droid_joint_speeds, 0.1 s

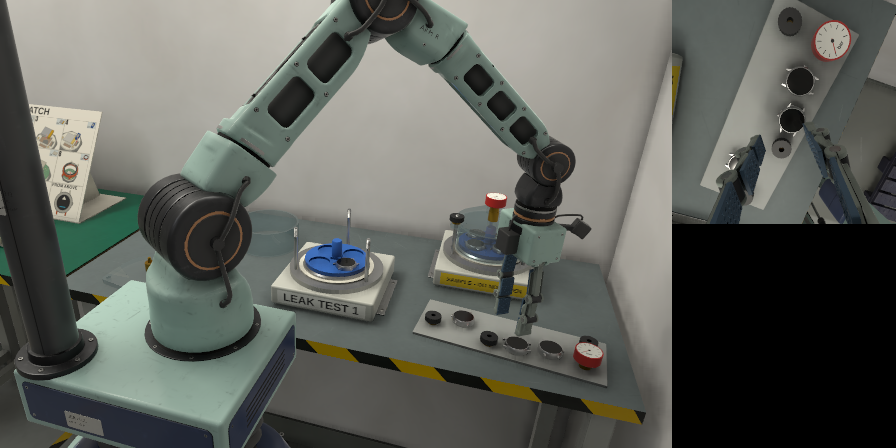R joints 35 41 -24 96 22 48 -11, 352 -413 925, 0 1 -100, -84 -54 -1, 54. Torso joints 393. Base. Camera -475 -323 1437, 87 25 -41, 29 -96 3

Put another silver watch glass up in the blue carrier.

[0.11, 0.17, -0.04, -0.19, 0.12, 0.07, 0.09, 0.61, -0.013, 0.000, 0.000, 0.00]
